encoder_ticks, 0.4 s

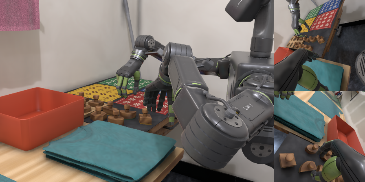R joints 77 44 -57 104 88 -78 -3, 476 -115 869, 0 0 -100, 49 87 0, 47, tips 15 15 125, 24 78 125, 6 78 126, -10 40 66, -21 39 59. L joints 91 70 -63 141 -77 71 -166, 298 151 892, -1 0 -100, -50 87 0, 96, tips 15 12 123, 21 -106 124, 4 -106 125, -13 -107 122, -28 -104 102. Torso joints 228. Base. Camera 193 991 1201, 21 -94 -27, -97 -23 2
2920,2544,1401,3237,3053,1157,2009,47,15,15,125,24,78,125,6,78,126,-10,40,66,-21,39,59,3079,2844,1329,3650,1175,2854,162,96,15,12,123,21,-106,124,4,-106,125,-13,-107,122,-28,-104,102,228,0,0,2048

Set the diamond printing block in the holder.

2889,2548,1420,3324,3129,1144,1933,47,15,15,125,24,78,125,6,78,126,-10,40,66,-22,39,60,3079,2843,1329,3650,1174,2854,162,96,15,12,123,21,-106,124,4,-106,125,-13,-107,122,-28,-104,102,228,0,0,2048
